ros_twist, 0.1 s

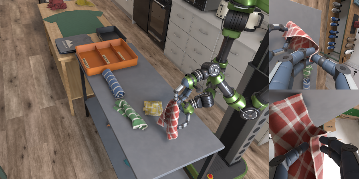R 555 16 126, 80 40 -44, -45 89 0, 23, tips 0 -20 145, 12 20 146, -12 20 146. L 575 -12 306, 59 6 -81, 81 -3 59, 0, tips 0 1 140, 12 -6 144, -12 -5 144. Base. Camera 1160 633 1083, -35 -67 -65, -91 42 5

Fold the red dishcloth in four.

right_twist: {linear: {x: 0.002, y: 0.002, z: 0.006}, angular: {x: 0.00, y: 0.00, z: 0.00}}
right_gripper: {position: 0.015}
right_thumb: {thumb_x: 0.000, thumb_y: 0.017, thumb_z: -0.002}
right_index: {index_x: 0.000, index_y: -0.019, index_z: -0.002}
right_middle: {middle_x: 0.000, middle_y: -0.018, middle_z: -0.002}
left_twist: {linear: {x: 0.000, y: 0.000, z: 0.000}, angular: {x: 0.00, y: 0.00, z: 0.00}}
left_gripper: {position: 0.000}
left_thumb: {thumb_x: 0.000, thumb_y: 0.000, thumb_z: 0.000}
left_index: {index_x: 0.000, index_y: 0.000, index_z: 0.000}
left_middle: {middle_x: 0.000, middle_y: 0.000, middle_z: 0.000}
cmd_vel: {linear: {x: 0.000, y: 0.000}, angular: {z: 0.00}}
